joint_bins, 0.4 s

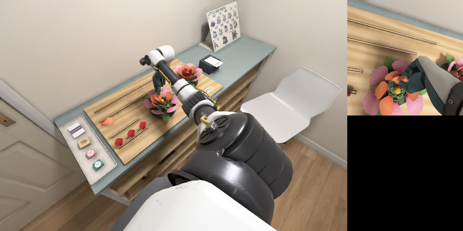R joints 32 39 68 41 -93 20, 473 -496 108, -32 39 -86, 78 -40 -47, 7, tips 15 31 124, 15 62 125, 6 43 74, -10 40 66, -22 39 59. Torso joints 446. Base. Head -53 53. Camera 37 -65 691, 36 -48 -80, -80 -60 0

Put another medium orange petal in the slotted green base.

128 128 128 128 128 128 1 128 134 128 128 124 128 128 128 128 128 128 128 128 128 128 128 128 128 128 128 128
